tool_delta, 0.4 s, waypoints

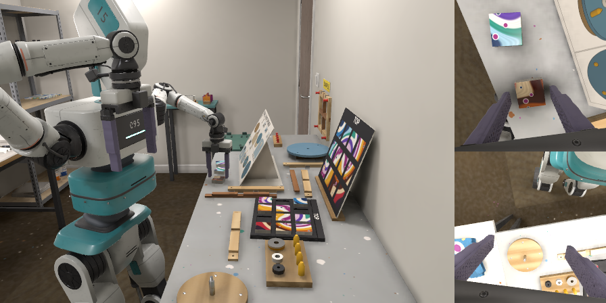R -232 265 806, 0 100 0, 39 0 92, 128. L -62 599 1509, -1 100 0, 97 1 -26, 70. Base. Camera 633, -1 31 95, 100 4 0

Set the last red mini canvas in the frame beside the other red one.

L500501514500500500474
